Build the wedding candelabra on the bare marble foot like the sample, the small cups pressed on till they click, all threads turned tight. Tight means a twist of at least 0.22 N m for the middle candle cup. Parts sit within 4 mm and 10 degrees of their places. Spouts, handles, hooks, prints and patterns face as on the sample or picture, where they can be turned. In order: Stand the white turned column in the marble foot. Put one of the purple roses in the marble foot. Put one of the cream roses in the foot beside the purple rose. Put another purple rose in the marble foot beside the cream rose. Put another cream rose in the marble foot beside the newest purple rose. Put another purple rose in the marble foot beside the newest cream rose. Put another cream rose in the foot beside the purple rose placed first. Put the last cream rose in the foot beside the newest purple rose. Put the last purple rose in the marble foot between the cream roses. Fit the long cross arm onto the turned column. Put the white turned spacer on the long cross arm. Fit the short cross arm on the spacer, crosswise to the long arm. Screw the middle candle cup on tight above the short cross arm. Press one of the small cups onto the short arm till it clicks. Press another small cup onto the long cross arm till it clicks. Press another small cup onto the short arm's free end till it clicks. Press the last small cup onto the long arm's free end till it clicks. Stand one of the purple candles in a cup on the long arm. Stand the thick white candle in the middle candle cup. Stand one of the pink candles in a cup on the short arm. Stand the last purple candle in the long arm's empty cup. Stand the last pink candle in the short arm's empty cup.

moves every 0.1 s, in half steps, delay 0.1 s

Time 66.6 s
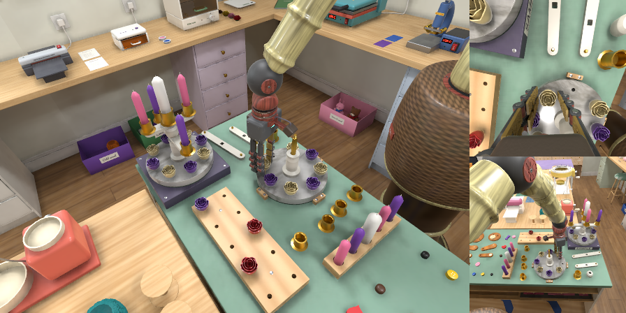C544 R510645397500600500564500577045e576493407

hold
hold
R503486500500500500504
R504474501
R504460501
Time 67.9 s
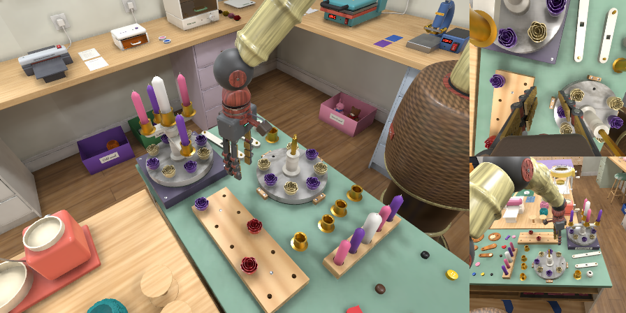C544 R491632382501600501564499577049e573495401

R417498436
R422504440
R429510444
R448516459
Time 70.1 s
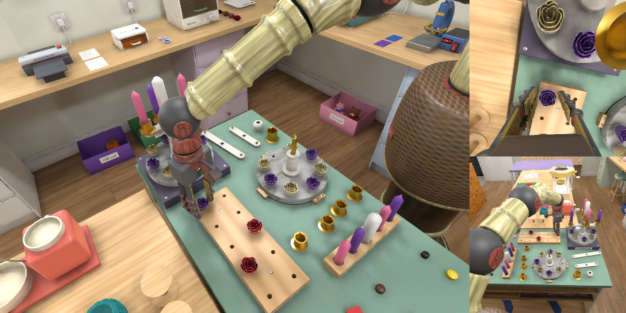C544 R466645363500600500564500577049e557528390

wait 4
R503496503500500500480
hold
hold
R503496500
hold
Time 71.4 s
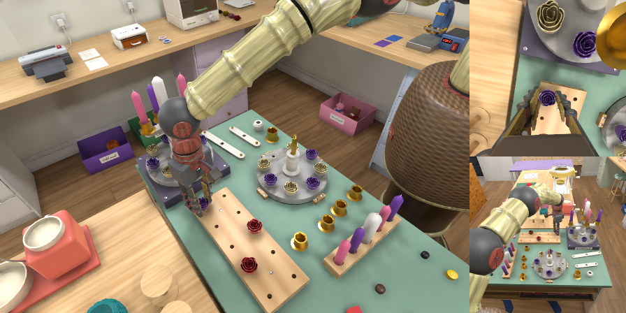C544 R466645363500600500564500577034e557528390

R503496503499500501504e489516498
R504496501500500500500
hold
hold
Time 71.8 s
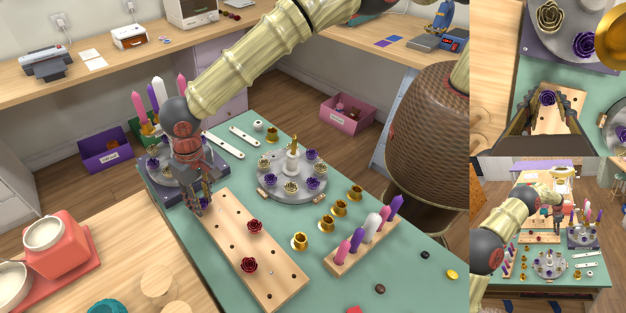C544 R466645363500600500564500577034e557527390

R504490501
R503480503
R503464503
R504450504
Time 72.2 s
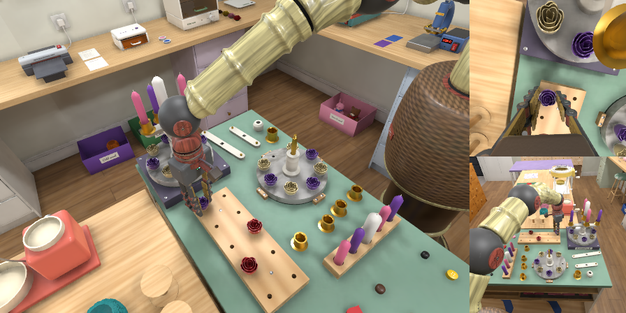C544 R466644363500600500564500577034e557526390

R519436515
R539430532
R558432552
R573444566
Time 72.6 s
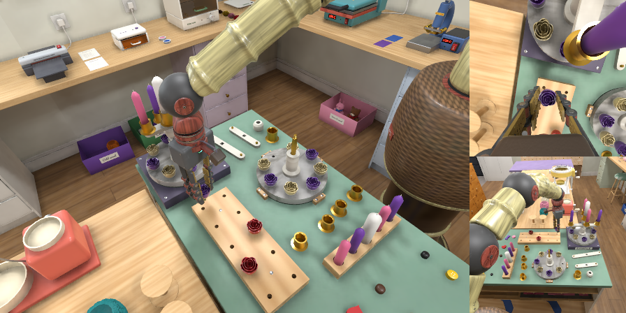C544 R470632366499600500564501577034e562514392

R580462572
R583474575
R585486576
R586496575
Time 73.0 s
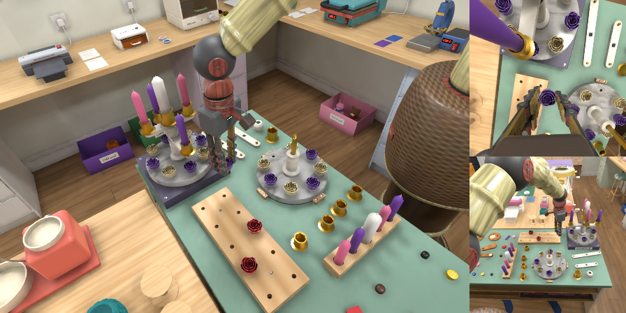C544 R486623381499600499564501577034e572494401

R588508576
R585516576
R582526574
R574538567
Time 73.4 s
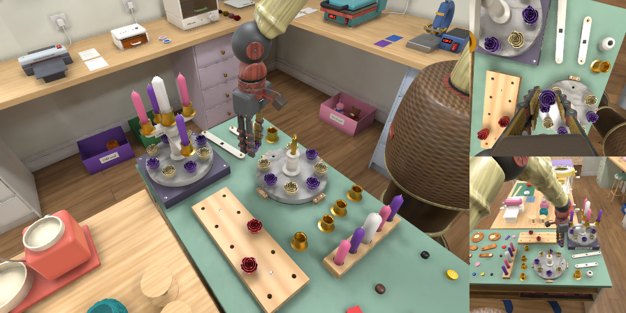C544 R505625397499600499564501577034e582484409

R560546553
R543546539
R527534521
R512522511
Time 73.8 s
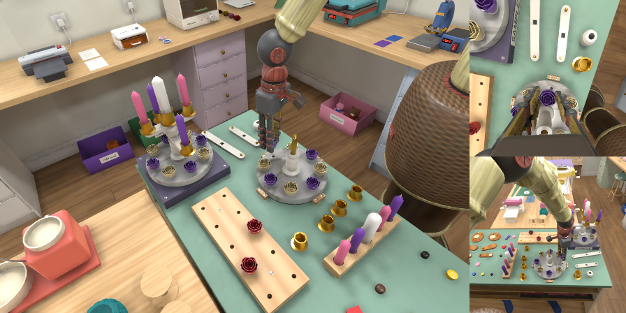C544 R518635409500600500564500577034e584483414

R504508504
hold
R503496500
hold
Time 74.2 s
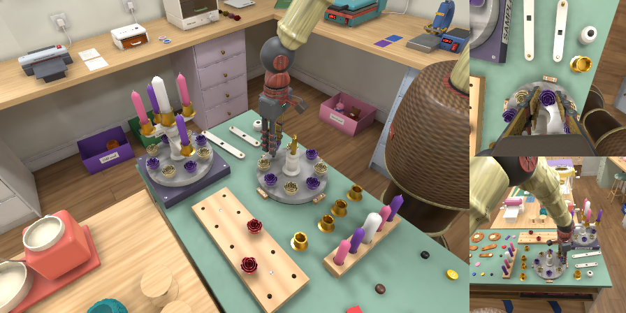C544 R519638410500600500564500577034e583485415

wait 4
R501498501
hold
hold
hold
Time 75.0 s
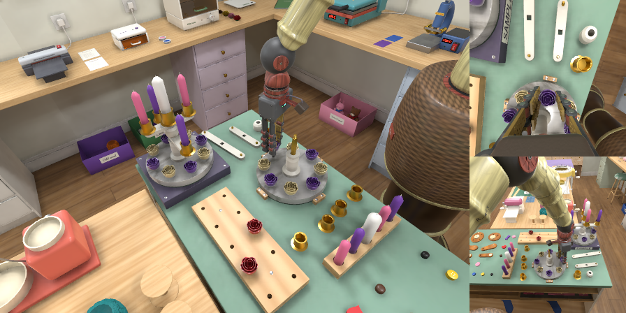C544 R519639410500600500564500577034e582485415

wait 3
R501498501
R503504500
R503516500
R503526500
R501524501
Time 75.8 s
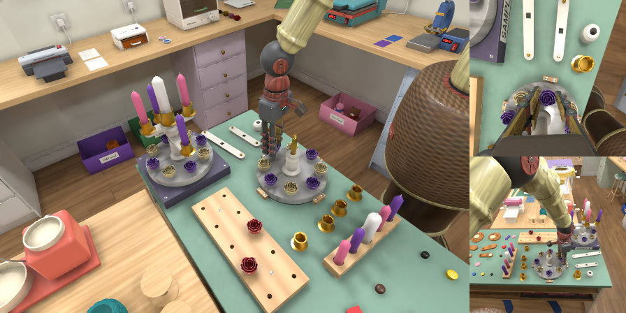C544 R519641410500600500564500577034e581486415

R501514501
hold
R504498501
hold
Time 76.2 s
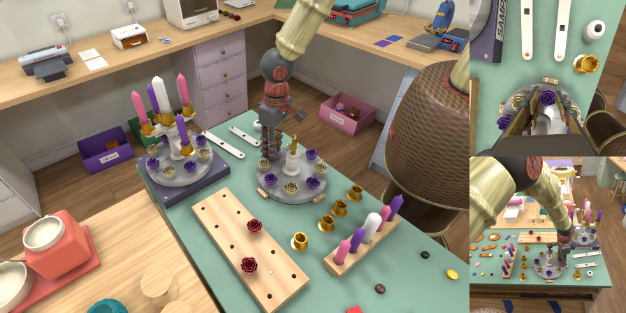C544 R519645410500600500564500577034e579489414

hold
R503500503500500500511
hold
hold
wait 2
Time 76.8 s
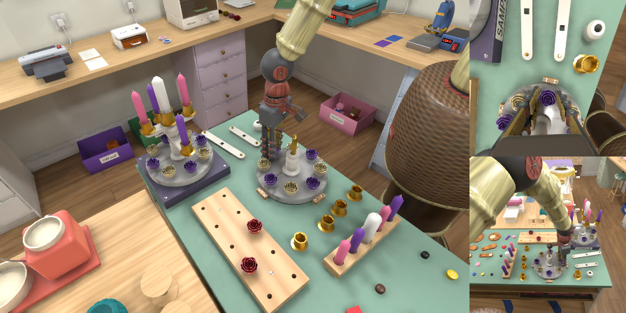C544 R519645410500600500564500577038e579489414

Re482502500
R503496500
hold
hold
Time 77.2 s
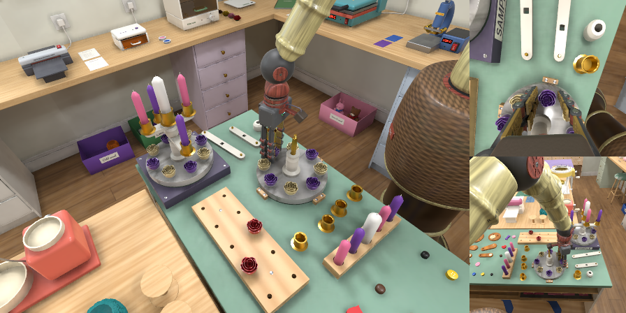C544 R519645410500600500564500577045e579489414

hold
R501484501500500500504
R501472501
R503458500
R503454503
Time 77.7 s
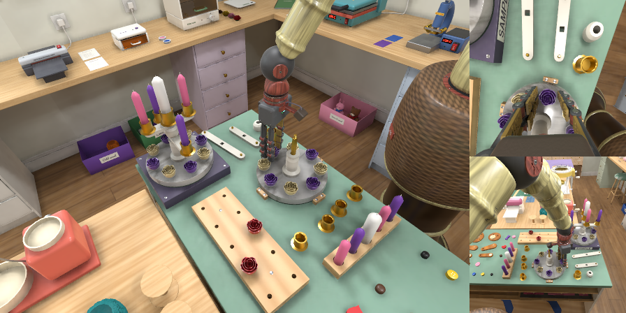C544 R519643410500600500564500577045e580487414

R485458511
R464470522499502499500
R435488536499504499500
R415500547500506500500
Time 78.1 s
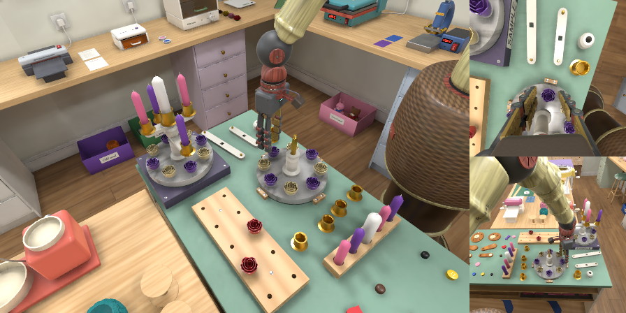C544 R515635412500600500564500577049e582484416

R407508553
R407510553501504501500
R409514550500506503500
R413520549500506503500
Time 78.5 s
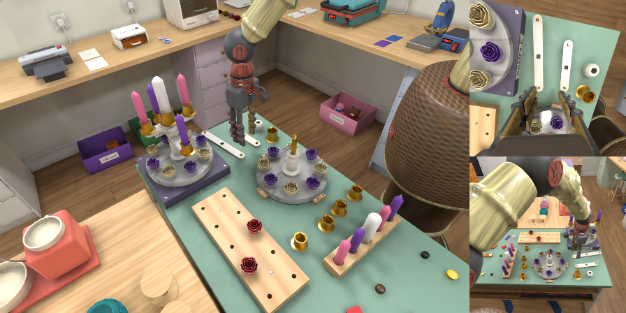C544 R495637423501600500567500574049e571494422

R427526542
R445528534500502503500
R470524519500502503500
R492518506
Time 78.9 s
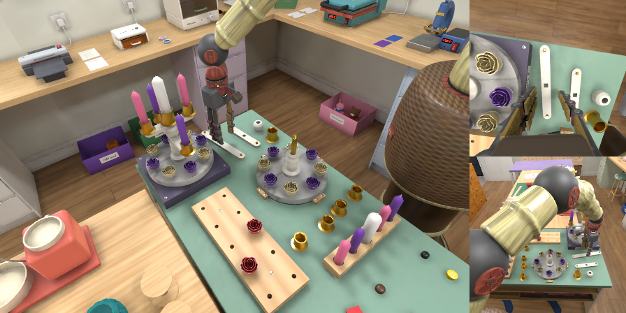C544 R478643432501600499569500572049e562509427

hold
R503498500
hold
R501498501
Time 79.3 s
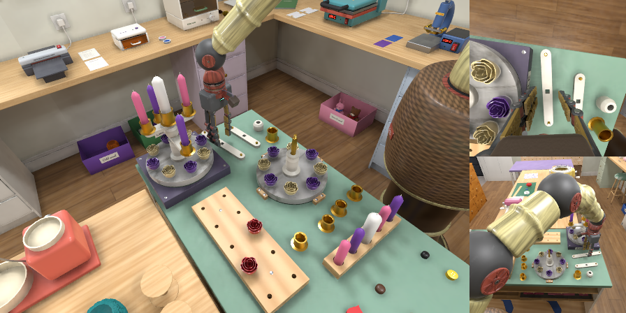C544 R477645432500600500569500572049e561511427

hold
hold
hold
R503510500500500500468
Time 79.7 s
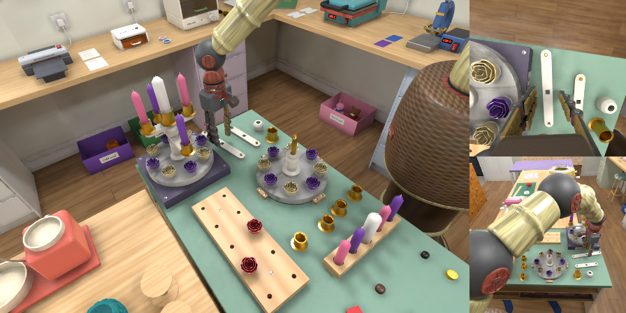C544 R477646432500600500569500572049e560511427

R501524501
R501530501
R501524501
R503514500
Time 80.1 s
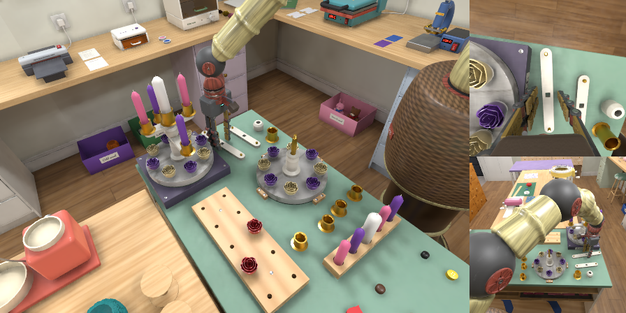C544 R476651432500600500569500572041e559515427

R503504500
hold
hold
R501474501
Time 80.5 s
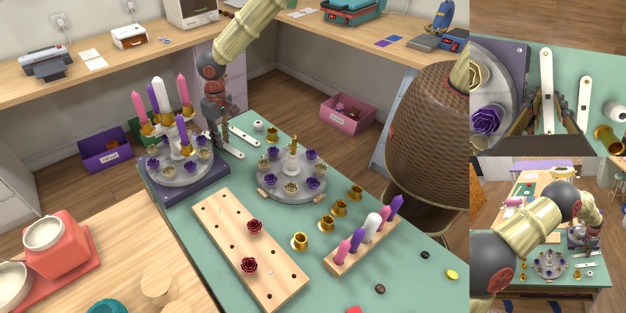C544 R476653432500600500569500572026e558516427

R503448500
R510420492501504501500
R520406481500506500500
R529402464500506500500
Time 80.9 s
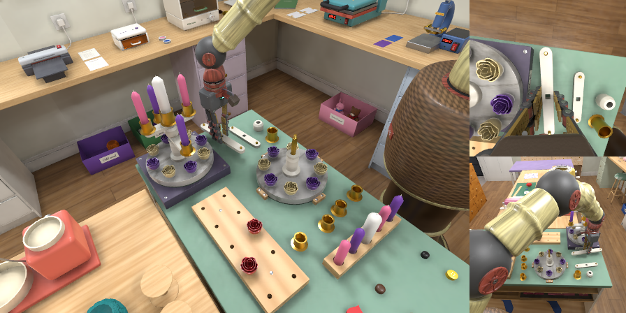C544 R477641431499600500571500571025e561509426

R539410454500506497500
R548420449500506497500
R554428446499506499500
R562434443499508499500
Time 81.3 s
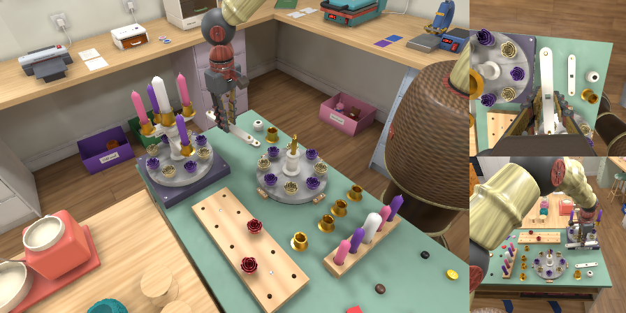C544 R486623421499600500574500568025e571493421

R568438443499508499500
R575446444499506499500
R579454445500506497500
R584462446500506497500
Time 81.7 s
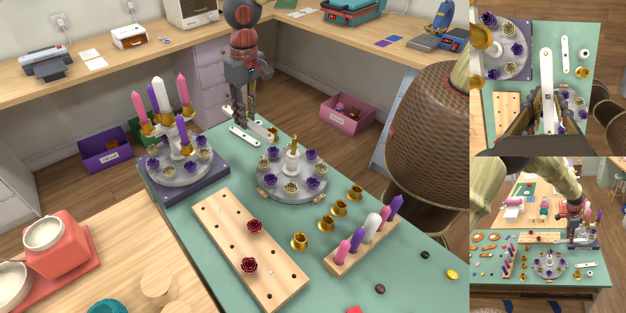C544 R501611408499600500577501564025e584479415

R588470450499506499500
R591478455499506499500
R590486460499506499500
R578500470500506497500
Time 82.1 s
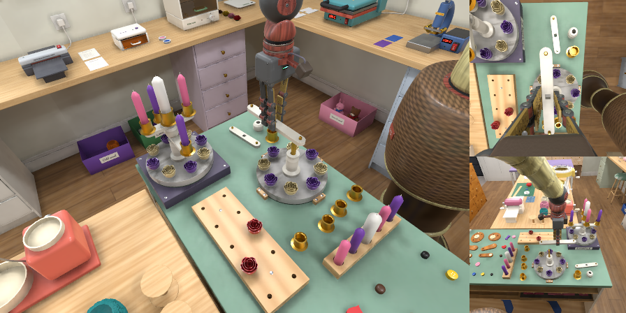C544 R519605397499600500580501560025e598469411

R561508480500504497500
R539512489499502499500
R521510495499502499500e494500495
R508504500
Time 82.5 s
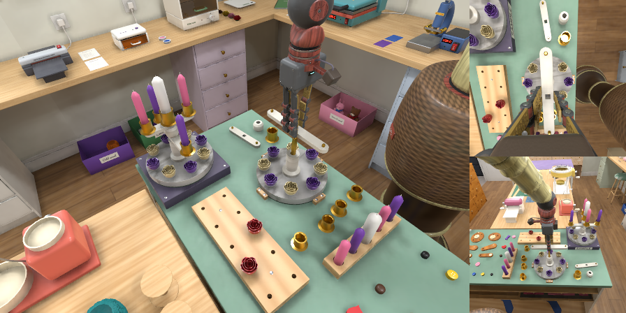C544 R530608393500600500581500558025e605465409

hold
hold
hold
hold
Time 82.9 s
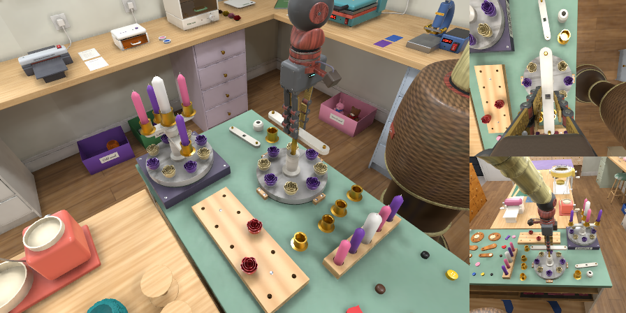C544 R531608393500600500582500558025e604465409

hold
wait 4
R503498503
R502502504
R503506503
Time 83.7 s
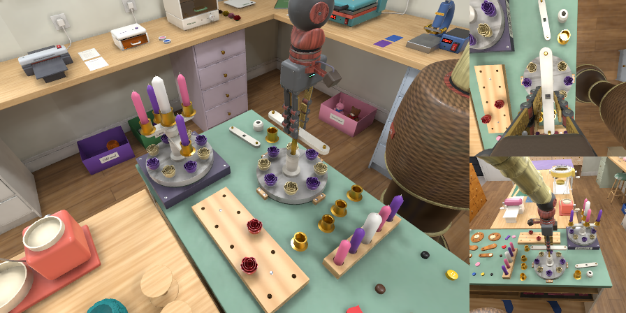C544 R531609393500600500582500558025e604465409

R501506501
R501506501
R503506503
R504506501
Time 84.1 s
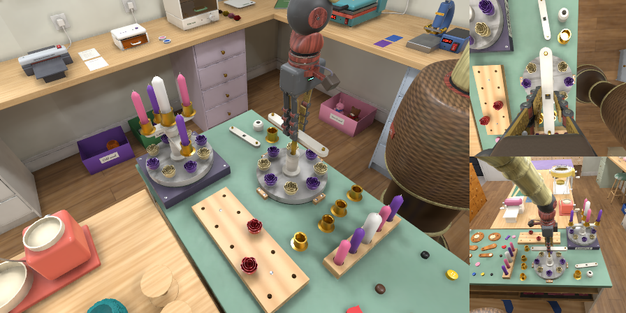C544 R531611393500600500582500558025e603466408

R503506500
R503508500
R503508503
R503508503
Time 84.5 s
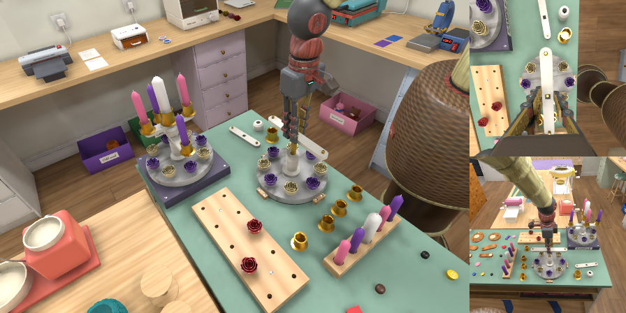C544 R531613393500600500582500558025e602467408

R501504501
hold
hold
hold
R503512503
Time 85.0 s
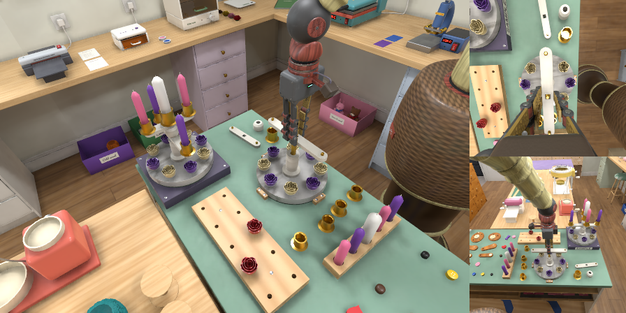C544 R531615393500600500582500558025e601468408

R503532503
R504548501
R504552501
R504540501
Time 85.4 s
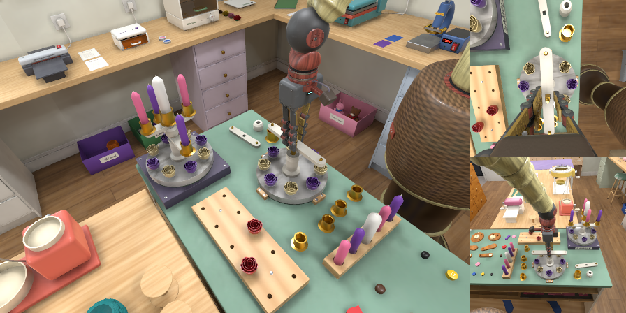C544 R531621393500600500582500558025e597471407

R503522503
R503506503
hold
hold
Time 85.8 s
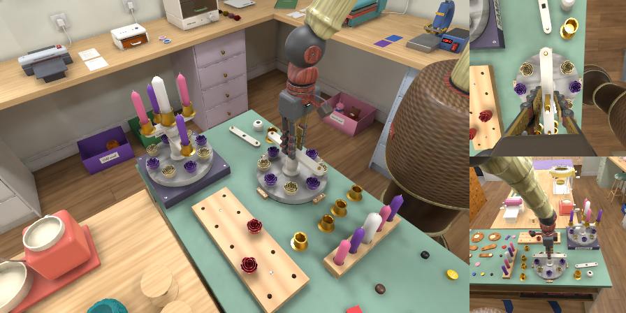C544 R531627393500600500582500558025e594474407

R504500501501500501511
hold
R503502503
hold
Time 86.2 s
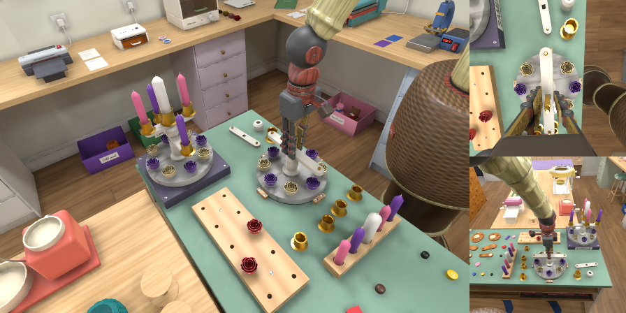C544 R531627393500600500582500558026e594474406

hold
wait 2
R503496500
hold
hold
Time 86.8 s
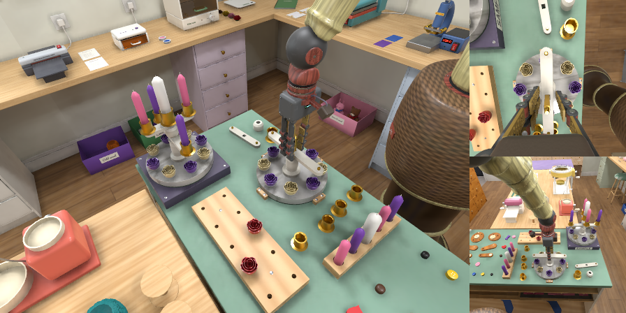C544 R531628393500600500582500558036e594475406

hold
R501484501500500500523
R501466501
R503440503
R504424501
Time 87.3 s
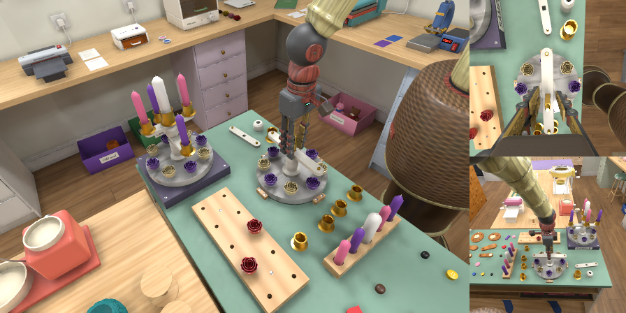C544 R531625393500600501582500558036e595473407

R501426501
R502440504
R495458520
R488474540499498499500
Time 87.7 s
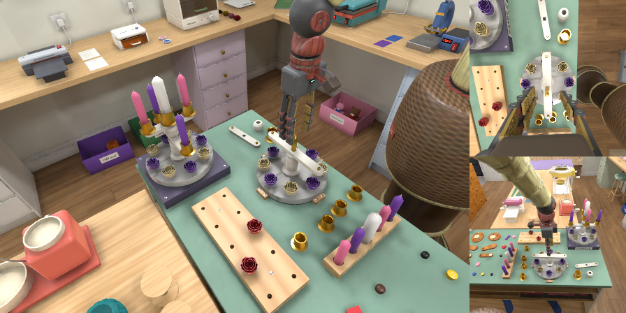C544 R531611394499600500582500558059e603466408

R477494568499496499500
R468508590500496500500
R466524601501494501500
R467534599501494501500
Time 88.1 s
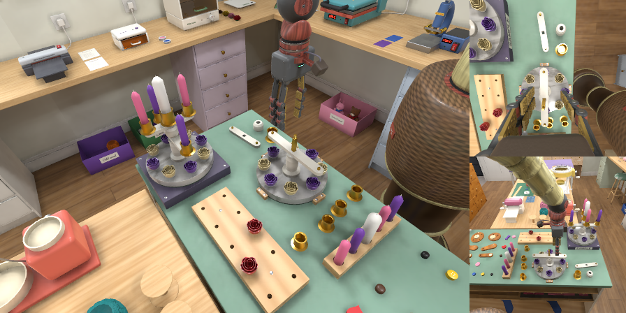C544 R526609407500600500580500560059e601466415

R468542595501494501500
R471548592501494501500
R472554591501494501500
R471558587501496501500
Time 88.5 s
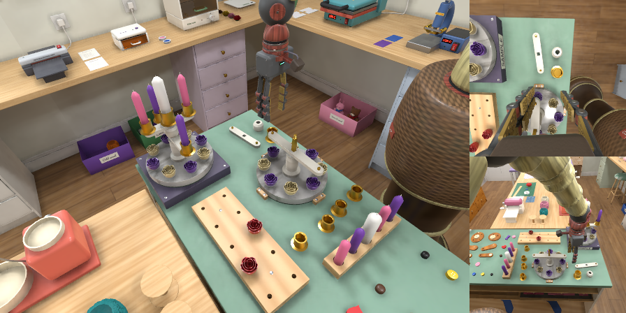C544 R518618428500600499577500563059e592473424

R472564582501496501500
R476568575501494501500
R482562562
R487552545503496503500
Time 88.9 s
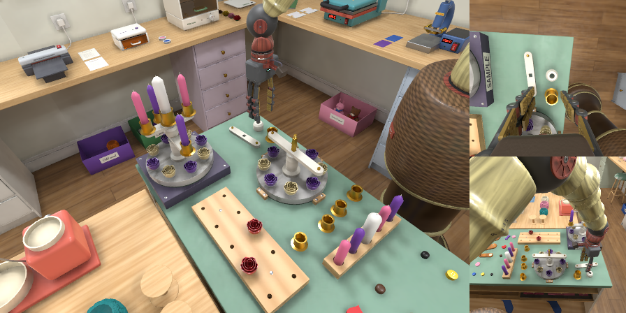C544 R512632445501600499575500566059e581485434

R493536526
R499522513501498501500
R500508506
hold
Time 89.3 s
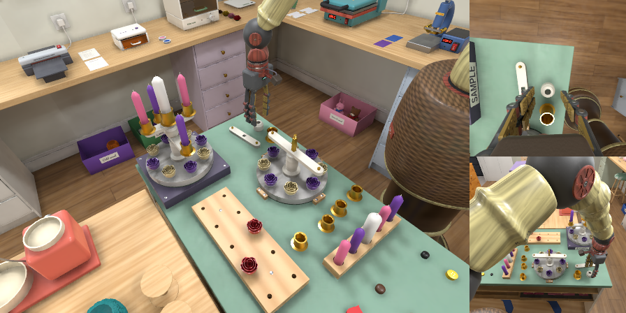C544 R509641452500600500574500568059e577492438

hold
hold
hold
R501516501500500500469
R501536501
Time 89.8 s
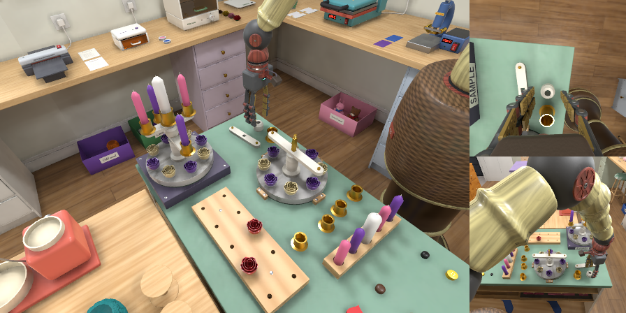C544 R509642452500600500573500568059e576492438

R503544500
R501534501
R503520500
R503508500
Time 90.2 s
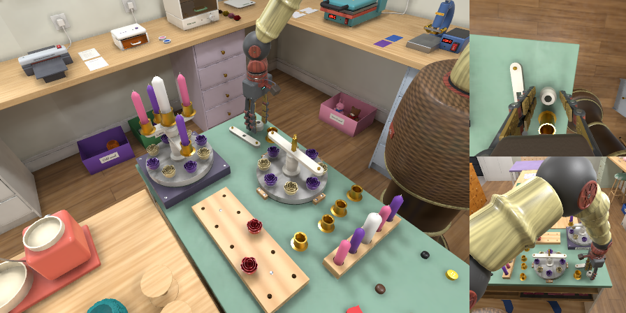C544 R509650452501600500573500568051e573498439

hold
hold
hold
R504498501500500500492
